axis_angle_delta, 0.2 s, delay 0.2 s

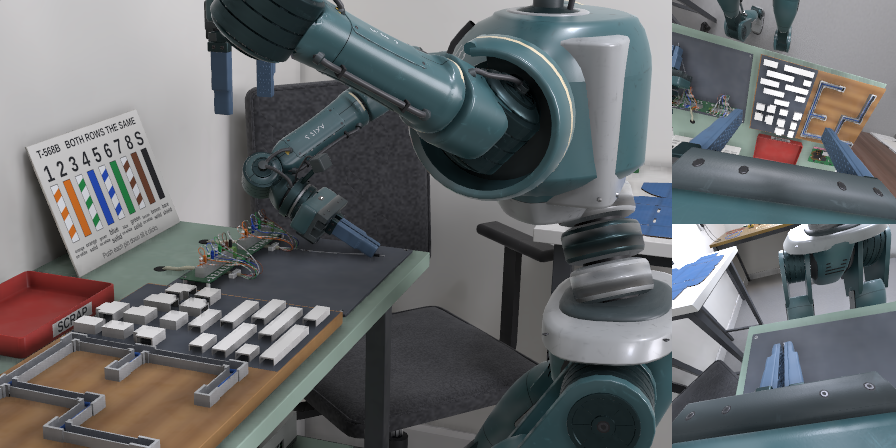R 319 -181 820, -87 -4 -49, -5 100 0, 4. L 353 200 1126, 0 0 -100, 0 100 0, 110. Base. Camera -212 1418 1376, 33 -90 -29, -94 -35 1

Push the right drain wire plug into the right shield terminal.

right position: 0.2 0.0 0.6; rotation: 0.04 -0.92 0.40 3.8; gripper: 0.0
left position: 0.0 0.0 0.0
base: 0.0 0.0 0.0
